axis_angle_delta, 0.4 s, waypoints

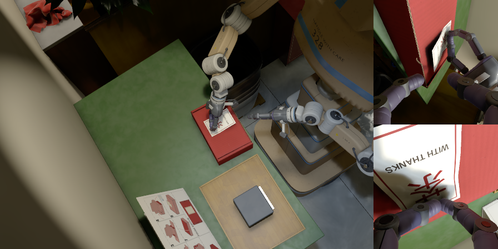R 516 -122 942, 43 24 -87, 31 87 39, 0, tips 0 -1 141, 0 10 146. L 361 -43 993, 68 -58 -45, 52 -4 85, 28, tips 0 22 146, 0 -22 147. Base. Camera 697 425 2549, -6 -35 -93, -85 51 -14

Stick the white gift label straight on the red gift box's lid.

right position: -2.2 0.2 -0.5; rotation: -0.67 0.73 0.12 0.8; thumb: 0.0 -0.4 0.3; index: 0.0 -0.9 -0.3
left position: 0.0 7.3 3.1; rotation: 0.40 0.82 0.40 0.2; gripper: 2.8; thumb: 0.0 0.0 0.0; index: 0.0 0.0 0.0
base: 0.0 0.0 0.0
